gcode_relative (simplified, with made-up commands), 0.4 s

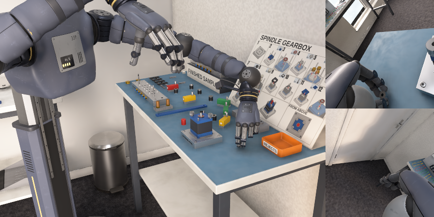R 559 -183 384, 0 0 -100, 100 0 0, 96, tips 15 -12 123, 21 106 124, 4 106 125, -13 107 122, -28 104 102. L 646 198 20, -1 0 -100, -25 97 0, 8, tips 15 -36 124, 24 -59 126, 6 -58 126, -10 -43 56, -22 -41 51. Base. Camera 939 -806 575, -47 80 -38, 87 49 -5

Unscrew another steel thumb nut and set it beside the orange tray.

T2 G91 G1 X0.0 Y0.0 Z0.0 A0.0 B0.0 C0.0 S18.2
T2 M100 (thumb) -0.1 8.5 0.9
T2 M100 (index) 0.3 -7.8 0.6
T2 M100 (middle) 0.0 -7.7 0.5
T2 M100 (ring) 0.3 0.4 1.4
